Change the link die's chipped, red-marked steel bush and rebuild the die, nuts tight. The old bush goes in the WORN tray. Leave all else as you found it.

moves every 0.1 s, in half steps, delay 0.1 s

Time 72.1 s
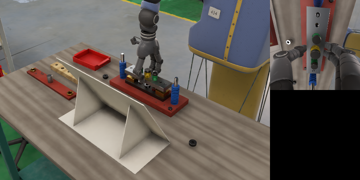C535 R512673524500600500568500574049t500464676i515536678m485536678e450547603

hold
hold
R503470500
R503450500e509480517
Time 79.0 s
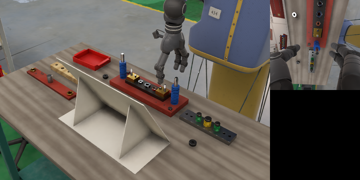C535 R531655503500600499568501574098t500439676i515560678m485560678e464535583

R433514574e457522592
R441526565501502501500e460530578
R452536554e468534558
R471536533
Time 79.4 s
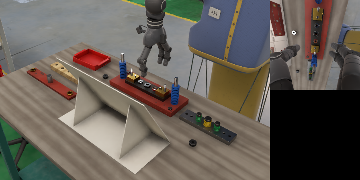C535 R515659521500600499568500573098t500439676i515560678m485560678e453541605

R489532514
R500516503
hold
hold
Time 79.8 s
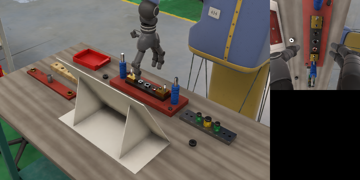C535 R512665524500600500568500573098t500439676i515560678m485560678e451544606

hold
hold
Rt500498501i500501501m500501501
R503498500t500490502i500509502m500509502
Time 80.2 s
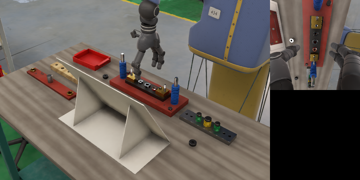C535 R512665524500600500568500573099t500439676i515560678m485560678e451544606

Rt500480502i500516502m500520502
Rt500477501i500526500m500521501
Rt500481499i500517499m500520498
Ri500513498m500513498
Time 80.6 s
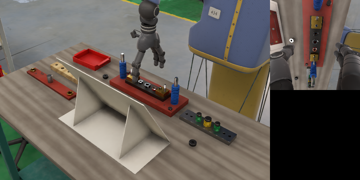C535 R512665524500600500568500573142t500417679i515582680m485581680e451544606

Rt500492498
Rt500497499i500504499
hold
Rt500499498i500496500m500497500
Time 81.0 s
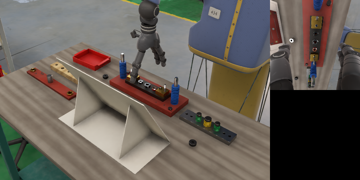C535 R512665524500600500568500573152t500408677i515590678m485591678e451544606

Rt500512504i500480506m500481506
Rt500528509i500474507m500474507
Rt500530509i500474505m500474506
Rt500522505i500474503m500474504
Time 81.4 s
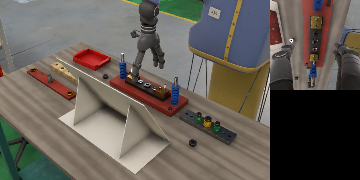C535 R512665524500600500568500573114t500431684i515566684m485568684e451544606

Rt500512501i500474501m500474501
Rt500508500i500474499m500474500
Rt500508499i500476498m500477498
Rt500510499i500482497m500482497
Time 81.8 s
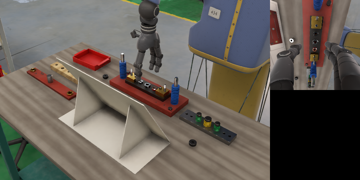C535 R512665524500600500568500573070t500444685i515535684m485538685e451544606

Rt500512498i500487496m500487497
Rt500513497i500491496m500490496
Rt500513496i500493496m500492496
Rt500512495i500495497m500493496
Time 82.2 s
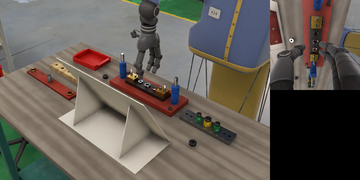C535 R512665524500600500568500573043t500458683i515522680m485524681e451544606

R506498497t500485495i500517486m500516485
R511500494t500490493i500515481m500514480
R515510490t500497488m500513484
R521526484t500510484i500500492m500500492
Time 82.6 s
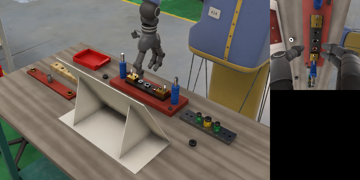C535 R513666523500600500568500573055t500453676i515531664m485531664e452544605

R524540484t500511485i500499498m500499498
R521548484t500509490i500495499m500495499e497528459
R518546490t500506496i500497500e498524468
R511532494t500501502i500498499m500498499e495524482
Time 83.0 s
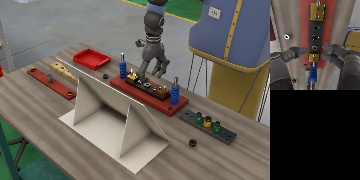C535 R517675519500600501568500573040t500467659i515530660m485530660e452548596

R507518498t500503502i500492498m500492498
Rt500501499i500499500m500499500
Rt500502498m500501501
R503498500
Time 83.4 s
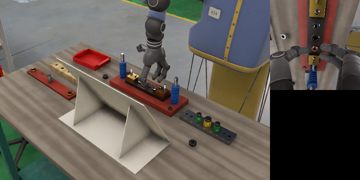C535 R518679519500600500568500573034t500470659i515526659m485526659e451551593

hold
R503506500t500505500i500496500m500495500
R503522500m500495500
R503532500i500495500m500495500
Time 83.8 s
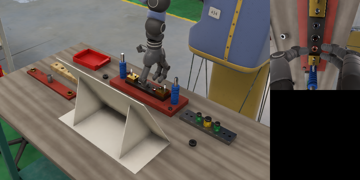C535 R518680519500600500568500573031t500473659i515526660m485526660e451552592

R503532500t500503500i500496500m500495500
R503522500500498500500t500503500i500496500m500495500
Rt500503500i500496500m500495500
R504500501500500500500t500503500i500496501m500495500
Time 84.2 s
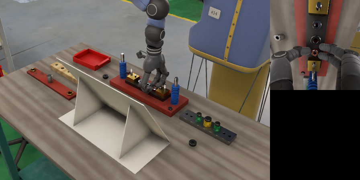C535 R518686519500600500568500574021t500477658i515521660m485520660e450557590

Rt500503500i500496500m500495500
Rt500504500i500495500m500499500
Rt500499500i500495500m500501500
Ri500495500
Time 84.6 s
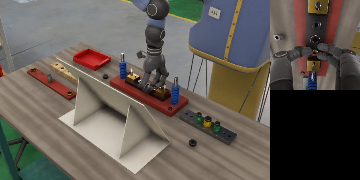C535 R518686519500600500568500574014t500480659i515516660m485517660e450557590

Rt500500499i500500499m500499500
Rt500503499i500499499m500497499
Rt500506498i500498498m500496498
Rt500506498i500497498m500495498
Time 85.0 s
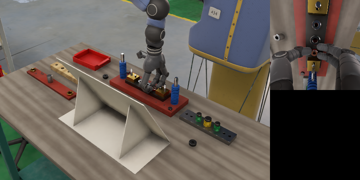C535 R518686519500600500568500574013t500480658i515514660m485517660e450557590

hold
R501496501i500496498
R501494501
R503494500
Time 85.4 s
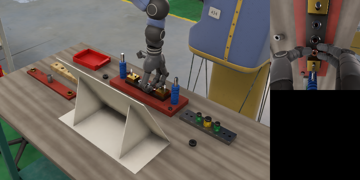C535 R518686519500600500568500573013t500480658i515514659m485517660e450557590

R503492500
R501490501
R501488501
R503488500
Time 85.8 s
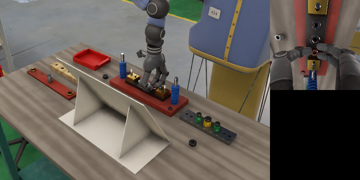C535 R518685519500600500568500573013t500480659i515514659m485517660e450556590

R503488500
R503490500t500506498i500497499m500494498
Rt500505498e500494506
Rt500503499i500500501m500496499
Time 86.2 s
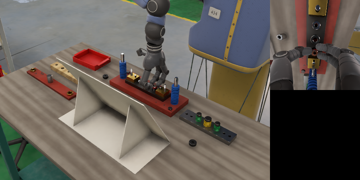C535 R518683519500600500568500573011t500481659i515511658m485517661e450555591

Rt500502499i500501501
hold
R503490500m500496498
R503478500
